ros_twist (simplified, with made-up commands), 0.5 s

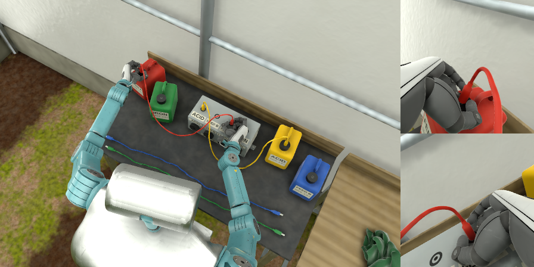R 645 47 941, 56 75 -35, 81 -59 3, 14, tips 17 26 106, 17 68 108, 6 44 74. L 656 493 973, 80 -36 -48, -44 -90 -6, 10, tips 18 -29 107, 17 -64 108, 6 -43 74. Base. Camera -94 -188 2305, 40 21 -89, 50 -86 3

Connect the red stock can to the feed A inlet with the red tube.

right_twist: {linear: {x: 0.000, y: 0.000, z: 0.000}, angular: {x: 0.00, y: 0.00, z: 0.00}}
right_gripper: {position: 0.014}
right_thumb: {thumb_x: 0.000, thumb_y: 0.000, thumb_z: 0.000}
right_index: {index_x: 0.000, index_y: 0.000, index_z: 0.000}
right_middle: {middle_x: 0.000, middle_y: 0.000, middle_z: 0.000}
left_twist: {linear: {x: -0.011, y: 0.009, z: 0.048}, angular: {x: -0.24, y: -0.28, z: -0.01}}
left_gripper: {position: 0.010}
left_thumb: {thumb_x: 0.000, thumb_y: 0.000, thumb_z: 0.000}
left_index: {index_x: 0.000, index_y: 0.000, index_z: 0.000}
left_middle: {middle_x: 0.000, middle_y: 0.000, middle_z: -0.002}
cmd_vel: {linear: {x: 0.000, y: 0.000}, angular: {z: -0.002}}
